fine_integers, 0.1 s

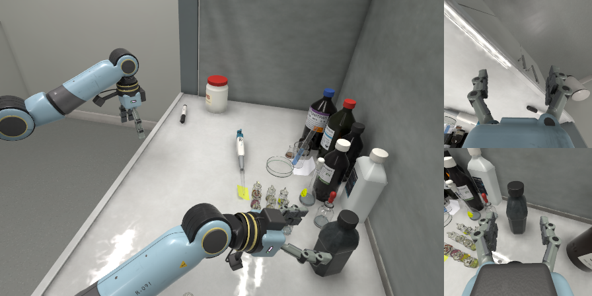R 737 -393 135, 88 -32 -35, -34 -94 0, 81. L 606 245 67, 0 1 -100, -1 100 1, 104. Camera 382 -545 579, 49 64 -59, 82 -57 6
73667,-39266,13528,23952,-4135,16576,8113,60573,24508,6706,-129,31368,134,10400

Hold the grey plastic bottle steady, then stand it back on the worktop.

73621,-39280,12862,23960,-4137,16569,8108,60626,24503,6050,-126,31358,135,10400
